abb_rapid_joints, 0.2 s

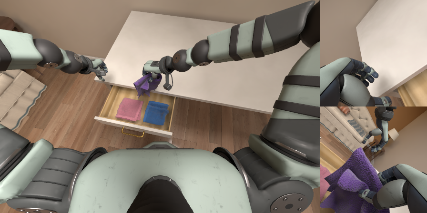R joints 132 16 40 116 -1 4 -55, 453 53 959, 9 21 -97, 42 88 23, 5, tips 22 32 104, 19 51 106, 4 46 105, -9 40 101. L joints 154 32 7 124 21 8 -23, 486 277 942, -1 0 -100, -100 0 1, 40, tips 13 -13 104, 18 -66 105, 4 -66 105, -10 -66 102. Torso joints 687. Base. Head 0 66. Camera 114 1 1396, 41 0 -91, 0 -100 0
T_ROB_R: MoveAbsJ [132.2,16.3,40.5,115.9,-1.0,3.9,-55.2], vmax, fine, tool0;
T_ROB_R: g_MoveTo 4.6;
T_ROB_R: Set_thumb [21.7,31.5,104.3];
T_ROB_R: Set_index [18.8,51.3,106.5];
T_ROB_R: Set_middle [4.0,46.1,104.8];
T_ROB_R: Set_ring [-9.5,40.1,100.5];
T_ROB_L: MoveAbsJ [154.4,32.3,7.4,123.9,21.4,8.3,-22.9], vmax, fine, tool0;
T_ROB_L: g_MoveTo 40.4;
T_ROB_L: Set_thumb [13.0,-12.8,104.3];
T_ROB_L: Set_index [17.7,-65.5,105.3];
T_ROB_L: Set_middle [3.8,-66.1,104.9];
T_ROB_L: Set_ring [-10.3,-66.2,102.0];
Set_torso [686.7];
Set_base [0.0,0.0,0.0];
Set_head [-0.1,65.9];

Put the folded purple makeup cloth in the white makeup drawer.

T_ROB_R: MoveAbsJ [130.8,14.7,41.8,117.3,-3.2,5.7,-57.1], vmax, fine, tool0;
T_ROB_R: g_MoveTo 0.0;
T_ROB_R: Set_thumb [17.3,63.5,86.5];
T_ROB_R: Set_index [16.0,27.7,96.2];
T_ROB_R: Set_middle [4.1,38.2,100.8];
T_ROB_R: Set_ring [-9.4,39.8,100.4];
T_ROB_L: g_MoveTo 40.7;
T_ROB_L: Set_thumb [12.7,-12.2,104.7];
T_ROB_L: Set_middle [3.9,-66.3,104.6];
T_ROB_L: Set_ring [-10.2,-66.2,101.9];
Set_base [0.0,-0.2,0.0];
